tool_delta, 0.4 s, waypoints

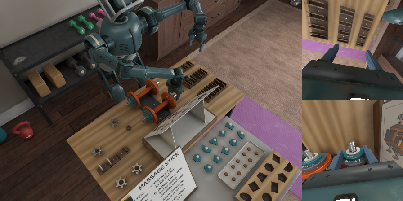R 112 1116 893, -7 100 6, 67 9 -73, 58. L 270 967 1184, 0 100 0, -67 0 74, 80. Base. Camera 1216, -2 79 61, 100 3 0

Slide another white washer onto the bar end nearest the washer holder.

R465502407497499464500 L500500500 B500500500
